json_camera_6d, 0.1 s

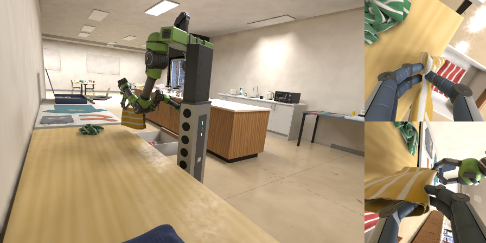R -352 -105 1710, -82 14 55, -19 -98 -4, 0, tips 0 -5 142, 12 7 144, -12 7 145. L -511 -125 1804, -25 92 30, 53 -13 83, 0, tips 0 6 141, 12 -12 145, -12 -11 145. Base. Camera 1309, 7 -98 -21
{"right": {"position": [-0.352, -0.105, 1.710], "rotation": [-0.537, 0.140, -0.832, -0.194, -0.980, -0.040], "gripper": 0.000, "thumb": [0.000, -0.005, 0.142], "index": [0.012, 0.007, 0.144], "middle": [-0.012, 0.007, 0.145]}, "left": {"position": [-0.511, -0.125, 1.804], "rotation": [-0.809, -0.368, 0.459, 0.534, -0.134, 0.835], "gripper": 0.000, "thumb": [0.000, 0.006, 0.141], "index": [0.012, -0.012, 0.145], "middle": [-0.012, -0.011, 0.145]}, "base": [0.000, 0.000, 0.000]}

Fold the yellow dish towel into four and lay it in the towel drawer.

{"right": {"position": [-0.351, -0.106, 1.710], "rotation": [-0.538, 0.139, -0.832, -0.192, -0.981, -0.040], "gripper": 0.000, "thumb": [0.000, 0.013, 0.131], "index": [0.012, -0.008, 0.137], "middle": [-0.012, -0.009, 0.137]}, "left": {"position": [-0.510, -0.126, 1.804], "rotation": [-0.808, -0.369, 0.459, 0.535, -0.133, 0.834], "gripper": 0.000, "thumb": [0.000, -0.012, 0.132], "index": [0.012, 0.007, 0.136], "middle": [-0.012, 0.006, 0.137]}, "base": [0.028, -0.006, -0.104]}
